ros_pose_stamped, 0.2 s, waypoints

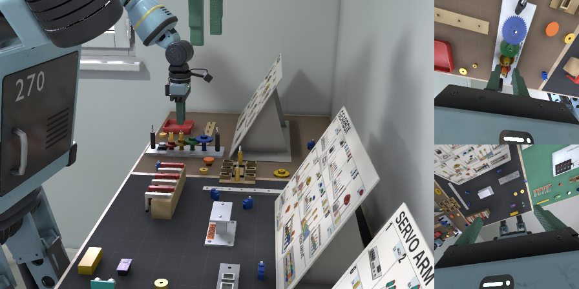R 430 -43 479, 0 0 -100, 0 -100 0, 110. L 176 593 113, 0 0 -100, 14 -99 0, 25. Base. Camera 650 -871 600, -22 91 -35, 97 24 0
right_pose: {position: {x: 0.4300, y: -0.0427, z: 0.4787}, orientation: {x: 1.000, y: 0.000, z: 0.000, w: 0.000}}
right_gripper: {position: 0.1100}
left_pose: {position: {x: 0.1756, y: 0.5928, z: 0.1134}, orientation: {x: -0.997, y: -0.072, z: 0.002, w: 0.001}}
left_gripper: {position: 0.0247}
base: {forward: 0.0000, left: 0.0000, turn_left: 0.000}

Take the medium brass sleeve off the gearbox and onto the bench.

right_pose: {position: {x: 0.4299, y: -0.0425, z: 0.4783}, orientation: {x: 1.000, y: 0.000, z: 0.000, w: 0.000}}
left_pose: {position: {x: 0.1754, y: 0.5926, z: 0.0957}, orientation: {x: -0.997, y: -0.072, z: 0.003, w: 0.002}}
